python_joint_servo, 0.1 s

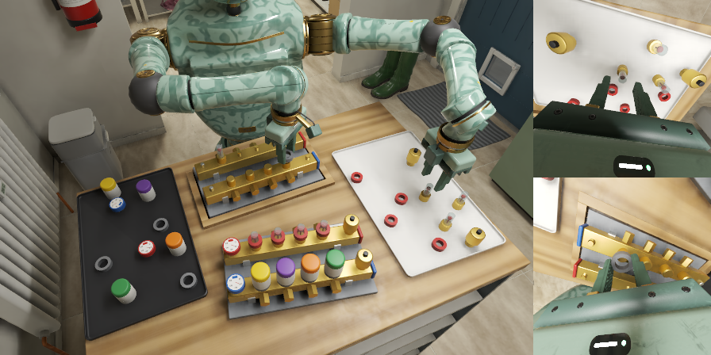R joints 117 -4 -89 84 -113 112 1, 445 95 104, 0 0 -100, 77 -63 0, 32. L joints 127 60 -112 81 137 -111 -23, 555 435 85, 0 0 -100, 98 22 0, 41. Torso joints 216. Base. Camera 1056 15 767, -63 3 -78, 10 99 -4
right.servo_j([2.049, -0.068, -1.547, 1.463, -1.975, 1.955, 0.014])
right.gripper.move(0.032)
left.servo_j([2.222, 1.056, -1.950, 1.414, 2.396, -1.929, -0.406])
left.gripper.move(0.041)
torso.move(0.216)
base.move(0.000, 0.000, 0.000)

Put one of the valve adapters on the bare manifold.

right.servo_j([2.040, -0.063, -1.553, 1.468, -1.979, 1.947, 0.016])
right.gripper.move(0.022)
